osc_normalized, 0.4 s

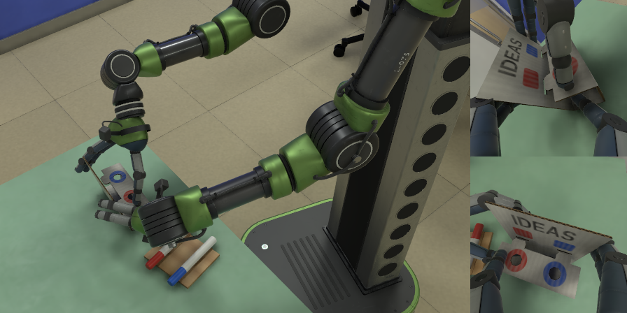R 581 -29 78, 54 31 -78, 57 -82 6, 126, tips 0 -75 145, 12 74 146, -12 74 147. L 582 41 47, 48 -74 -47, -70 1 -71, 71, tips 0 44 145, 12 -44 147, -12 -44 146. Base. Camera 645 835 1047, -25 -63 -73, -93 37 0

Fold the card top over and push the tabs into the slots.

[0.000, 0.000, 0.000, 0.000, 0.000, 0.000, -1.00, 0.000, 0.000, 0.000, 0.000, 0.000, 0.000, 0.000, 0.000, 0.000, -0.017, -0.019, 0.012, 0.064, -0.099, -0.063, -0.52, 0.000, 0.006, 0.000, 0.000, 0.000, 0.000, 0.000, 0.000, 0.000, 0.000, 0.000, 0.000]
